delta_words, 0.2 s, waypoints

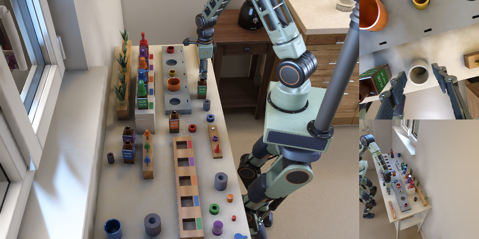R 111 1016 1350, 0 100 0, -7 0 100, 62. Base. Camera 1067, 0 69 72, 100 0 0

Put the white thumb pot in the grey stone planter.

R up 1 cw 1 tipleft 1 close 20 B500500500
